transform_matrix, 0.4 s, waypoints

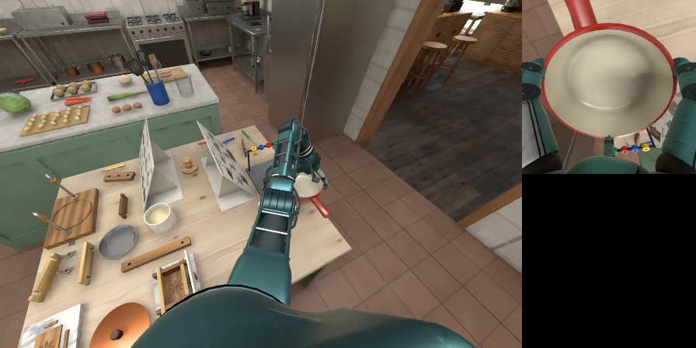R 473 -395 1037, 1 0 -100, 70 71 0, 148, tips 0 -93 146, 83 48 145, -82 47 145. Base. Head -26 49. Camera 101 -35 1643, 59 -29 -75, -43 -90 0
matrix: -0.711 0.703 0.008 0.473 0.703 0.711 -0.003 -0.395 -0.008 0.003 -1.000 1.037; gripper: 0.148; thumb: 0.000 -0.093 0.146; index: 0.083 0.048 0.145; middle: -0.082 0.047 0.145
base: 0.000 0.000 0.000
head: -0.449 0.850

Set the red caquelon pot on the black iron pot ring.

matrix: -0.711 0.703 -0.004 0.473 0.703 0.711 -0.007 -0.395 -0.002 -0.008 -1.000 1.040; thumb: -0.001 -0.070 0.153; index: 0.049 0.031 0.154; middle: -0.044 0.023 0.155
base: 0.106 0.000 -0.002
head: -0.446 0.850
